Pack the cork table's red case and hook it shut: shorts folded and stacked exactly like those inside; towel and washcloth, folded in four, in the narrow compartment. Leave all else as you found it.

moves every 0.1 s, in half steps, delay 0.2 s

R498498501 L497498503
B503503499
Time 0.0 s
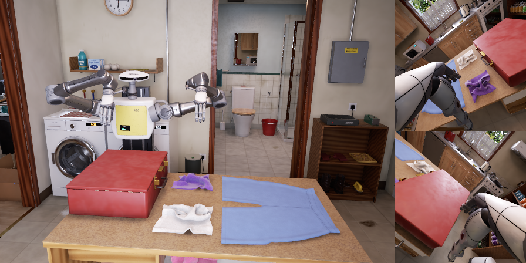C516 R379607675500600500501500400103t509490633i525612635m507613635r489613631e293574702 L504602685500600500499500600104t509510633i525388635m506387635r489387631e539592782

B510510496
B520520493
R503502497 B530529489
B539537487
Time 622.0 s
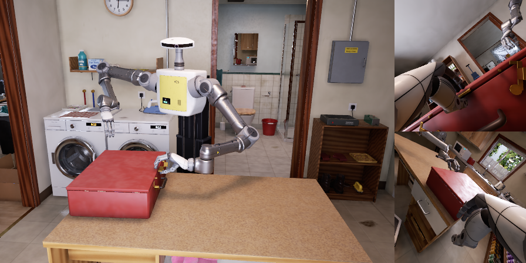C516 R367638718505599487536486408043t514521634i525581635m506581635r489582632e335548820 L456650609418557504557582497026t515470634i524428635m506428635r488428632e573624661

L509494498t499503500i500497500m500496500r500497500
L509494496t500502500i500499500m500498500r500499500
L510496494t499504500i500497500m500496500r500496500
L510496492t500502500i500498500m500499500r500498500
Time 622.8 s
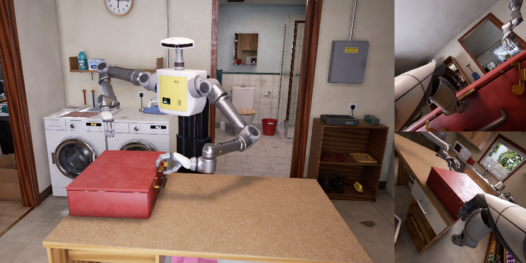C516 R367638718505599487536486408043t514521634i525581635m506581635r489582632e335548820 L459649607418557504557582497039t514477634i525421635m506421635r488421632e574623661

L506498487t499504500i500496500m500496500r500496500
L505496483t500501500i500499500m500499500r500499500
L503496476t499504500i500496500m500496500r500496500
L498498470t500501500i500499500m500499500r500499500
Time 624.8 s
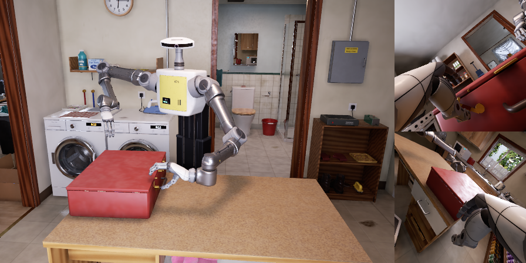C516 R367638718505599487536486408043t514521634i525581635m506581635r489582632e335548820 L458651575418557505557582497075t511495634i525403635m506403635r488403632e551621642

L494504486
L492506492
L488504497
L488502499
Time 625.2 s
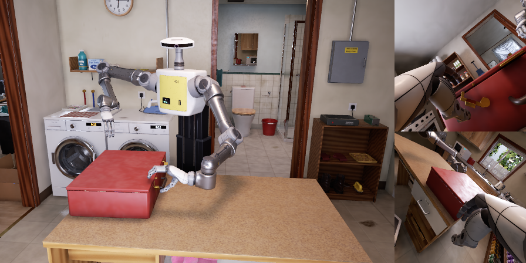C516 R367638718505599488536486408043t514521634i525581635m506581635r489582632e335548820 L456653572418557505557582497075t511495634i525403635m506403635r488403632e546621640

L487500501
L487498503
L489498503
L489496503
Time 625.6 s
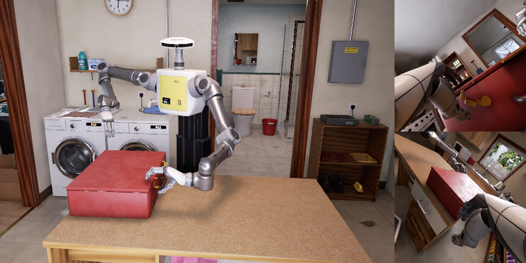C516 R367638718505599488536486408043t514521634i525581635m506581635r489582632e335548820 L453654571418557505557582497075t511495634i525403635m506403635r488403632e543621639

L488496505
L488496505
hold
hold
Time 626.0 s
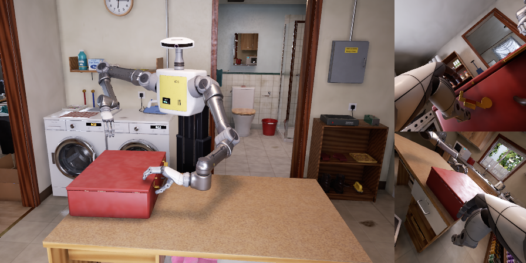C516 R367638718505599488536486408043t514521634i525581635m506581635r489582632e335548820 L451653571418557505557582497075t511495634i525403635m506403635r488403632e542621639

hold
L501496504
L502492507
L502492507
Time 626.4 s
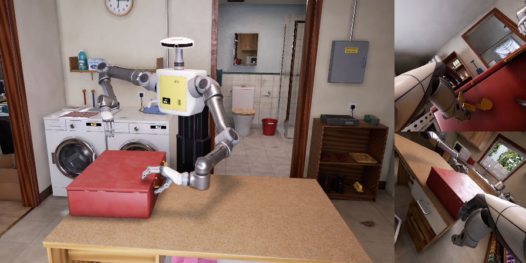C516 R367638718505599487536486408043t514521634i525581635m506581635r489582632e335548820 L450653571418557505557582497075t511495634i525403635m506403635r488403632e542621639

L502492507
L502492507e507494498
L502490507
L502490507
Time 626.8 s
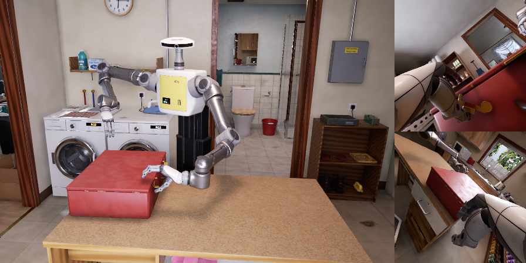C516 R367638718505599488536486408043t514521634i525581635m506581635r489582632e335548820 L450652572418557504557582497077t511496634i525403635m506403635r488403632e544621640

L500490506
L500490506t501497500
L501490504
L503490505t501496500
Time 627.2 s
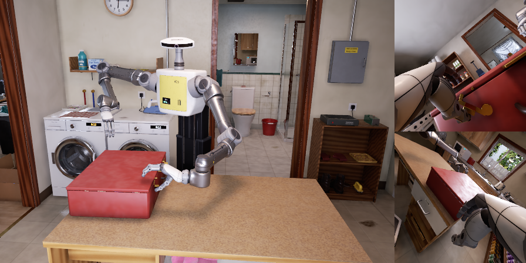C516 R367638718505599488536486408043t514521634i525581635m506581635r489582632e335548820 L450651573418557505557582497077t511497634i525403635m506403635r488403632e546621640

L503490505
L500490506t501496500
L500490506
L500490506
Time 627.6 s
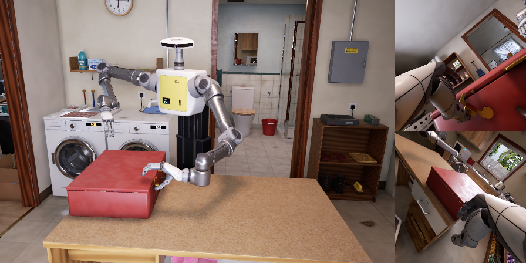C516 R367638718505599488536486408043t514521634i525581635m506581635r489582632e335548820 L450649574418557505557582497076t511495634i525403635m506403635r488403632e547621640

L500490506
L500490506
L502492507
L502492507
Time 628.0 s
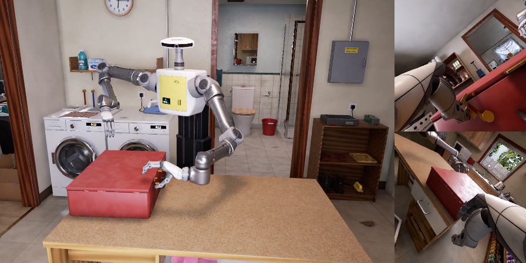C516 R367638718505599488536486408043t514521634i525581635m506581635r489582632e335548820 L450648574418557505557582497075t511495634i525403635m506403635r488403632e548620641

L502492507
L502492507
L502492509
hold
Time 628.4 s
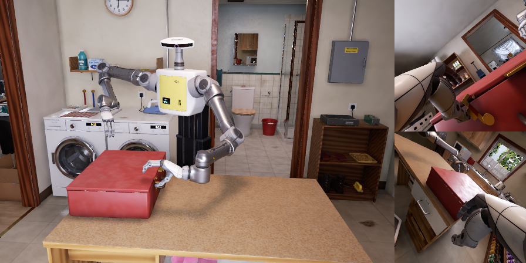C516 R367638718505599488536486408043t514521634i525581635m506581635r489582632e335548820 L451647575418557505557582497075t511494634i525403635m506403635r488403632e549620641

L500494506
L500494506t500498501
L500494506
L500494506
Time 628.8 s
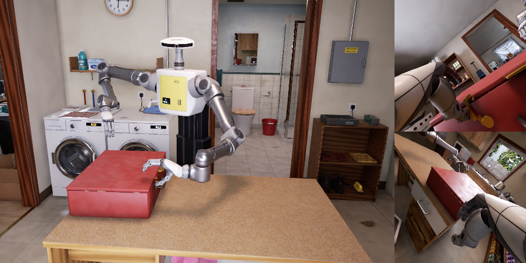C516 R367638718505599488536486408043t514521634i525581635m506581635r489582632e335548820 L451646576418557504557582497075t511495634i525403635m506403635r488403632e550620642

L500494506
hold
L501496504
L501496504
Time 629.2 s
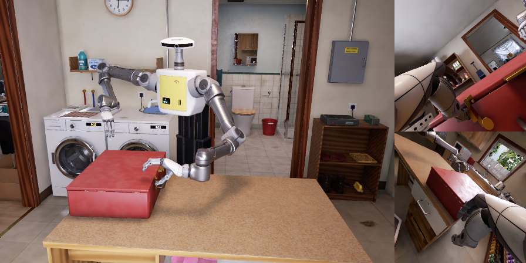C516 R367638718505599488536486408043t514521634i525581635m506581635r489582632e335548820 L451646577418557505557582497075t511495634i525403635m506403635r488403632e551620642

hold
hold
Lt500498500
hold
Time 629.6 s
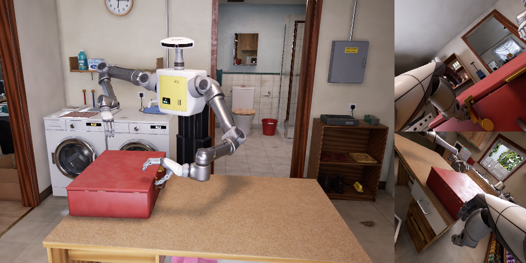C516 R367638718505599488536486408043t514521634i525581635m506581635r489582632e335548820 L450645577418557505557582497075t511494634i525403635m506403635r488403632e551620642

L501498504t500498499
hold
L503496505
L503496505500498500500
L503498505
L503498505
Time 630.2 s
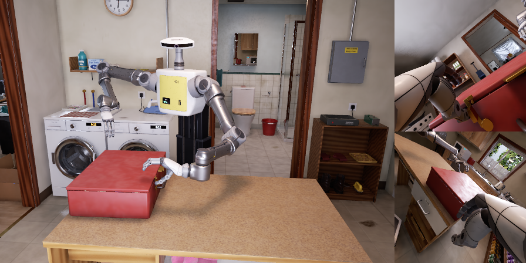C516 R367638718505599488536486408043t514521634i525581635m506581635r489582632e335548820 L451645577418557505557582497074t511494633i525403635m506403635r488403632e552620642

Lt500500501
L501496504
L500496506t500501500
hold
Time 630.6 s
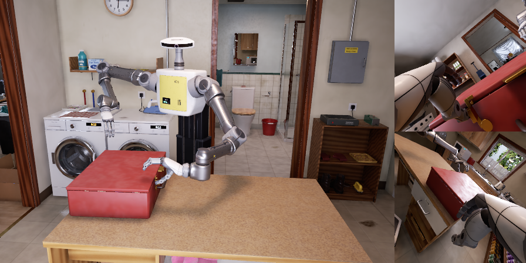C516 R367638718505599488536486408043t514521634i525581635m506581635r489582632e335548820 L451645577418557504557582497074t511493634i525403635m506403635r488403632e552621643

hold
hold
L504498501
L507498498
L510500494
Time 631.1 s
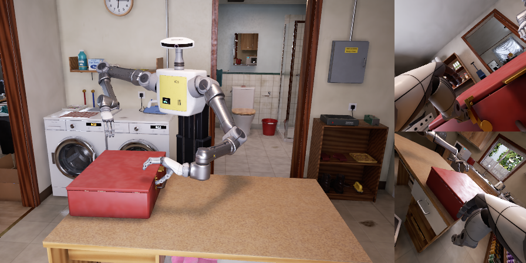C516 R367638718505599488536486408043t514521634i525581635m506581635r489582632e335548820 L451645578418557504557582497075t511494634i525403635m506403635r488403632e552621643

L510500494t500501501
L511500497t500501500
L515498498
L516500500
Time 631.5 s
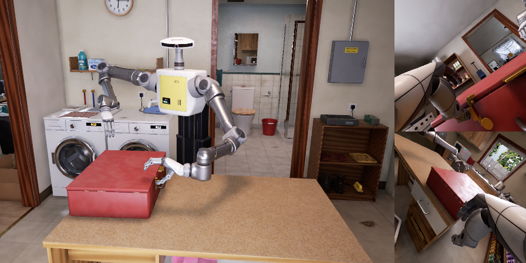C516 R367638718505599487536486408043t514521634i525581635m506581635r489582632e335548820 L452645577418557504557582497075t511495634i525403635m506403635r488403632e552620643

L518500503
L517500505
L514498508e513494499
L512500516e515496504
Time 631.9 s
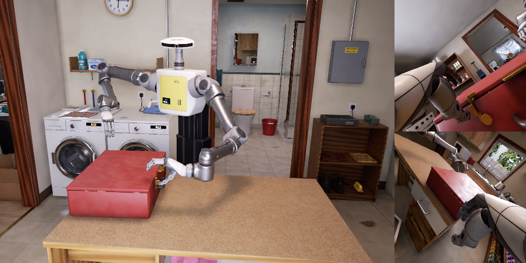C516 R367638718505599487536486408043t514521634i525581635m506581635r489582632e335548820 L455645577418557504557582497076t511495634i525403635m506403635r488403632e554620643

L511502522
L509500527
L508500529
L507502535
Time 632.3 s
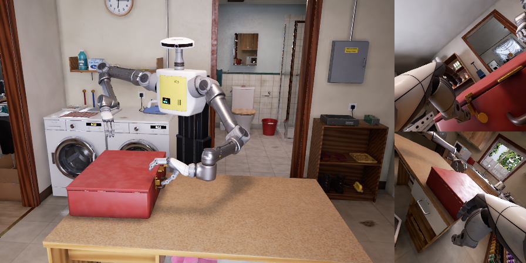C516 R367638718505599488536486408043t514521634i525581635m506581635r489582632e335548820 L458646580418557504557582497076t511495634i525403635m506403635r488403632e558620646

L507502541
L506502552
L506502562
L506502570e540502534
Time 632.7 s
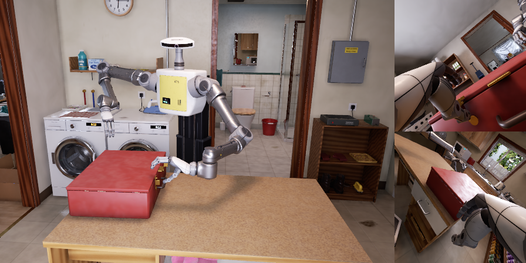C516 R367638718505599488536486408043t514521634i525581635m506581635r489582632e335548820 L459647587418557504557582497076t511495634i525403635m506403635r488403632e564622651

L506504576
L505504578
L505504578
L506502576
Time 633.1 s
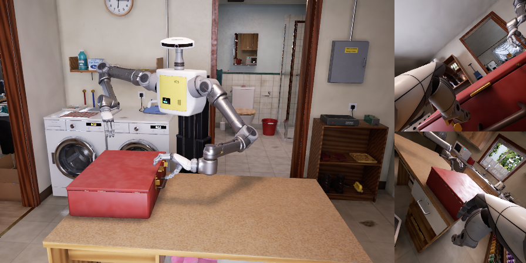C516 R367638718505599488536486408043t514521634i525581635m506581635r489582632e335548820 L460648601418558503557582497076t511495634i525403635m506403635r488403632e573623660

L505504578e534498536
L505504578
L505504578
L506504576
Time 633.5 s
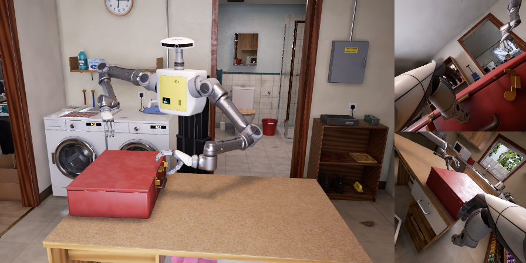C516 R367638718505599487536486408043t514521634i525581635m506581635r489582632e335548820 L461648617418557503557582497076t511495634i525403635m506403635r488403632e581622668

L504502576502502501500
L503502573e524494532
L504504568
L503504555
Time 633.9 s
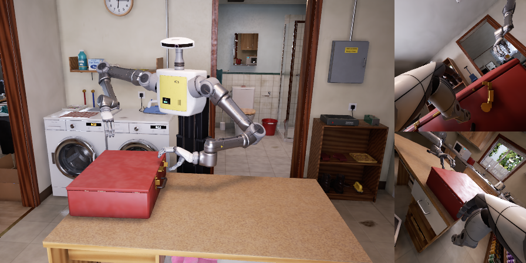C516 R367638718505599487536486408043t514521634i525581635m506581635r489582632e335548820 L461649633418557504557582498076t511495634i525403635m506403635r488403632e586622676

L502504546
L500502537
L499502533500500500500
L499502527
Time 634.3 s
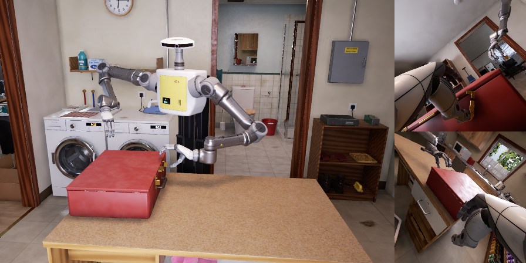C516 R367638718505599487536486408043t514521634i525581635m506581635r489582632e335548820 L461650643418557504557582498076t511495634i525403635m506403635r488403632e589622682

L497502524
L495502519
L492502514
L489502509
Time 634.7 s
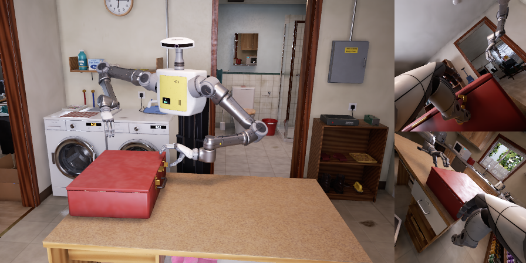C516 R367638718505599487536486408043t514521634i525581635m506581635r489582632e335548820 L461651649418558504558582498076t511495634i525403635m506403635r488403632e590622684

L488500507
L489498503e494498484
L489498503
L489498501
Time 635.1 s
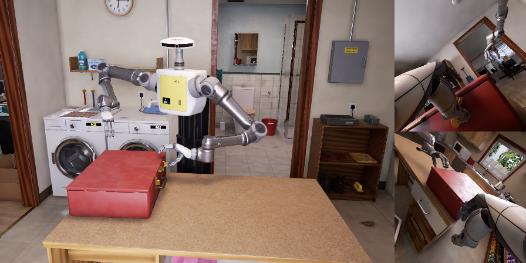C516 R367638718505599487536486408043t514521634i525581635m506581635r489582632e335548820 L459652650418557504557582498076t511495634i525403635m506403635r488403632e589623683

L488496499
L490498499
L490498499
hold
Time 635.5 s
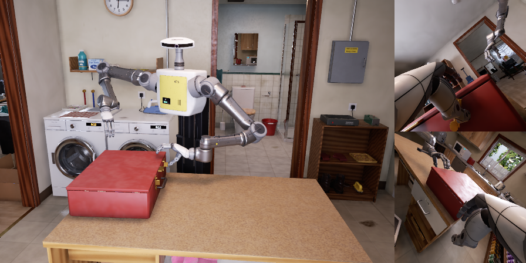C516 R367638718505599487536486408043t514521634i525581635m506581635r489582632e335548820 L455651650418557504557582498076t511495634i525403635m506403635r488403632e587623680

hold
hold
L501498498
L501496496
L502496494
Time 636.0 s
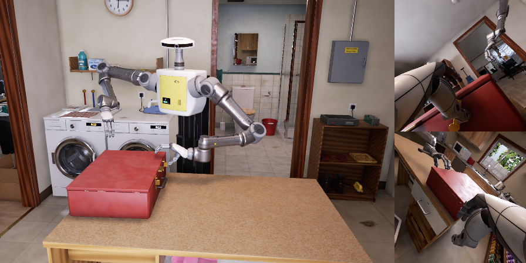C516 R367638718505599487536486408043t514521634i525581635m506581635r489582632e335548820 L454651650418558504557582498076t511495634i525403635m506403635r488403632e587623679

L502496494
L502496494
L502494494
L502494494t500499500
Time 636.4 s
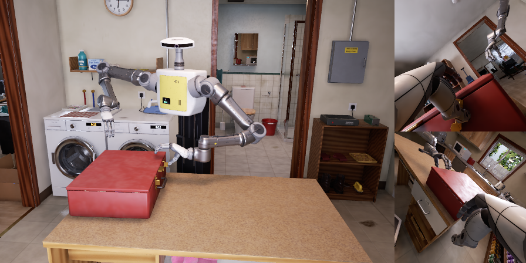C516 R367638718505599487536486408043t514521634i525581635m506581635r489582632e335548820 L454651649418557504557582498076t511495634i525403635m506403635r488403632e586623678

L502494494
L501492496
L501492498
L501492498
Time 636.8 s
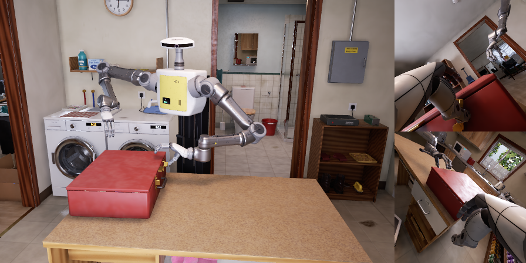C516 R367638718505599487536486408043t514521634i525581635m506581635r489582632e335548820 L454650647418557504557582498075t511495634i525403635m506403635r488403632e586623678

L501492498t500499501
L503492497
L503492497
L501492496t500498500
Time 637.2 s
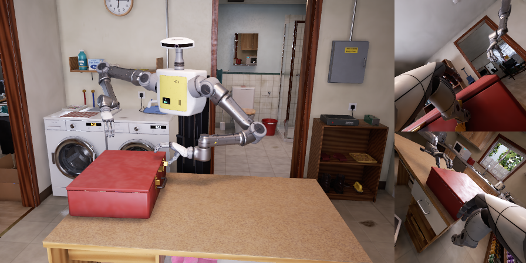C516 R367638718505599487536486408043t514521634i525581635m506581635r489582632e335548820 L454649647418557504557582498076t511496634i525403635m506403635r488403632e587622677

L501492496t500498500
L501494496
L501494496
L501494496t500498500
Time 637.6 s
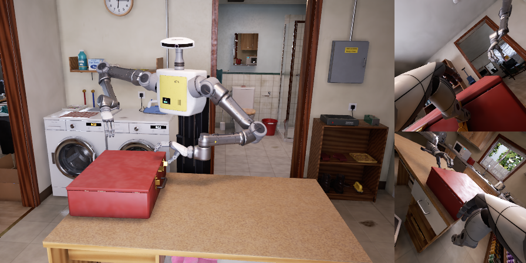C516 R367638718505599487536486408043t514521634i525581635m506581635r489582632e335548820 L454647646418557504557582498076t511495634i525403635m506403635r488403632e587621676

hold
L501496498
L501496498
L502496499t500499499
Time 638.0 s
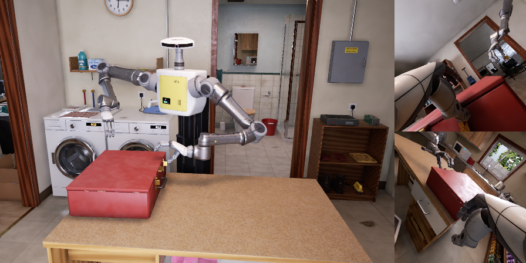C516 R367638718505599487536486408043t514521634i525581635m506581635r489582632e335548820 L454646645418557504557582498075t511494634i525403635m506403635r488403632e587621675

L502496499
L502496499
hold
hold
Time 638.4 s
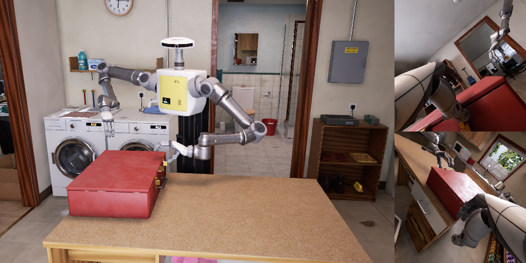C516 R367638718505599487536486408043t514521634i525581635m506581635r489582632e335548820 L454646645418557504557582498074t511494633i525403635m506403635r488403632e587621675

L501498498498502499500t500501501
hold
L503498497
L502498499
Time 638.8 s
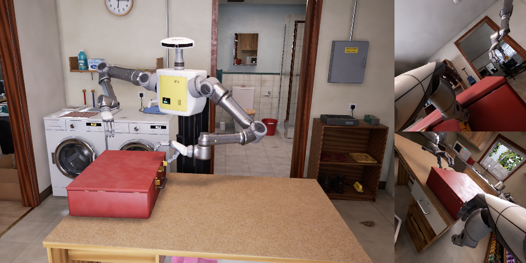C516 R367638718505599487536486408043t514521634i525581635m506581635r489582632e335548820 L454646644418558505558582497075t511494634i525403635m506403635r488403632e586620674

L501498498498500501500t500501500
L501496498
L501496496
hold
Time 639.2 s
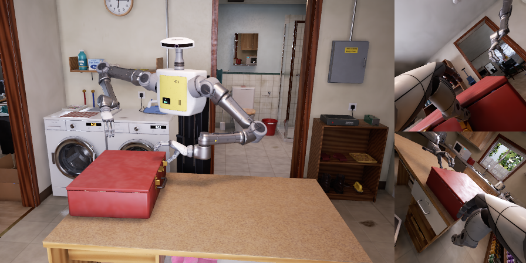C516 R367638718505599487536486408043t514521634i525581635m506581635r489582632e335548820 L454645644418557504557582496075t511494634i525403635m506403635r488403632e586621675

Lt500501499
L502498499
L503498497
hold
L501498496t500502500
hold
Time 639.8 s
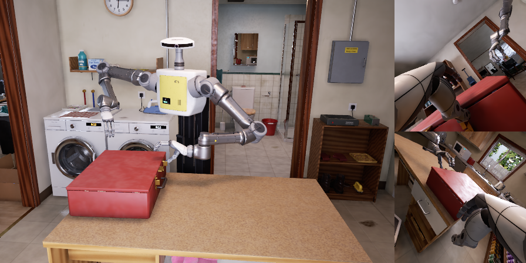C516 R367638718505599487536486408043t514521634i525581635m506581635r489582632e335548820 L454645643418557504557582497075t511494633i525403635m506403635r488403632e586621674

hold
L503498497
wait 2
L504498499t500501501
L508498502
L511498505e506492500
L513496506t500503500i500499500m500499500r501499500
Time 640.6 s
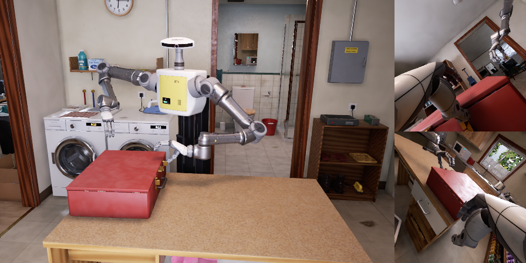C516 R367638718505599487536486408043t514521634i525581635m506581635r489582632e335548820 L454645643418557504557582497075t511495634i525403635m506403635r488403632e586621675

L515496506
L515496506i500498500m500498500r500498500
L517496505
L518494503i500498500m500498500r500498500
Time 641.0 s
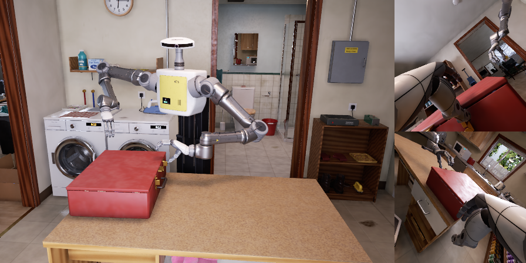C516 R367638718505599487536486408043t514521634i525581635m506581635r489582632e335548820 L457644644418557504557582496079t511497634i525402635m506402635r489402632e589619676

L518492501
L521490498t500503499i500497500m500497500r500497500
L525486492501500498500
L525482490m500498500r500498500
